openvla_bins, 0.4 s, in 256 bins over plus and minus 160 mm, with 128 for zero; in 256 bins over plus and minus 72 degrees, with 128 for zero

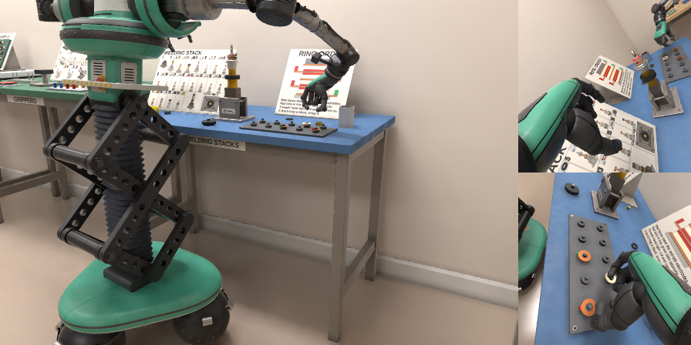R 177 -200 1393, -12 97 23, -51 -26 82, 27, tips 16 18 106, 16 77 108, 6 44 74, -10 40 66, -21 39 60. L -322 -530 1739, 43 88 21, -89 38 24, 47, tips 15 -4 125, 15 -90 125, 7 -43 74, -10 -40 66, -22 -39 60. Base. Camera 1049, -1 -95 -30

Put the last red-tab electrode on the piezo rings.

135 144 126 128 127 127 74 128 128 128 128 128 128 128 128 128 128 128 128 128 128 128 128 128 128 128 128 128 127 128 128 128 128 128 128 128 128 128 128 128 128 128 128 128 128 128 128
